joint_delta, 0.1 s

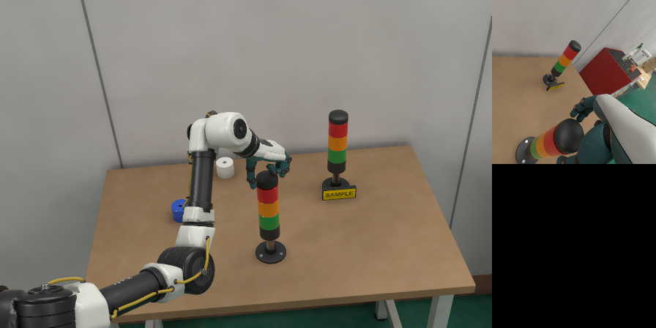R joints 55 37 79 3 -104 34, 527 -572 1085, 0 -1 -100, 54 -84 0, 64, tips 15 7 125, 24 87 125, 6 86 125, -10 40 66, -22 39 59. Torso joints 325. Base. Camera -618 -554 2021, 79 2 -61, -2 -100 -6

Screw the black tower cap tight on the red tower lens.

R456600543773567312499t500502500i500498500m500498500r500500500l500500500 B500500500
